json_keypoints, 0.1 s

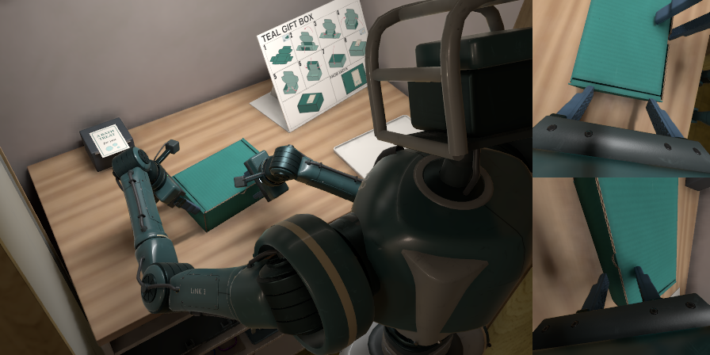R 521 12 71, 57 7 -82, 81 10 57, 45. L 570 180 84, 6 -50 -86, -100 -9 -1, 90. Base. Camera -211 452 1000, 57 -38 -73, -55 -84 0
{"right": {"points": [452.3, 3.1, 169.3, 494.2, 8.3, 52.4, 547.0, 15.0, 89.6]}, "left": {"points": [563.3, 240.0, 187.3, 515.1, 174.8, 83.2, 624.6, 185.0, 84.2]}, "base": [0.0, 0.0, 0.000]}

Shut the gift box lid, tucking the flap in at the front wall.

{"right": {"points": [453.3, 3.9, 177.6, 494.8, 9.1, 60.6, 547.6, 15.9, 97.5]}, "left": {"points": [562.1, 238.8, 176.8, 513.3, 175.5, 71.7, 622.7, 186.2, 72.0]}}
